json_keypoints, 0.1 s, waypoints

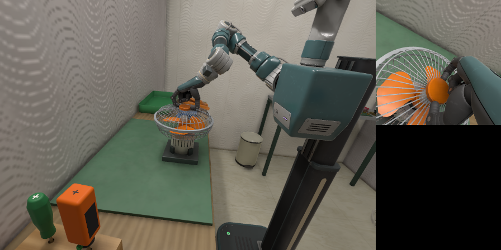R 452 -52 226, 1 0 -100, 97 -24 1, 26, tips 17 19 107, 16 76 108, 6 45 63, -10 43 56, -22 42 51. Base. Camera 420 621 464, 2 -91 -42, -99 -6 8
{"arm": {"points": [451.5, -52.5, 346.0, 430.0, -46.3, 225.8, 474.9, -57.6, 226.1], "thumb": [16.5, 19.2, 106.9], "index": [16.4, 76.2, 107.9], "middle": [6.1, 44.7, 62.8], "ring": [-10.0, 43.1, 55.9], "little": [-21.8, 41.6, 50.5]}, "base": [0.0, 0.0, 0.000]}

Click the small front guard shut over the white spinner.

{"arm": {"points": [452.3, -52.6, 345.9, 437.3, -48.2, 225.9, 467.9, -55.9, 226.0], "thumb": [16.8, 31.6, 103.1], "index": [18.2, 63.9, 104.5], "middle": [6.1, 44.7, 62.7], "ring": [-10.4, 42.7, 55.8], "little": [-21.4, 41.7, 50.5]}, "base": [-0.4, 0.2, 0.001]}
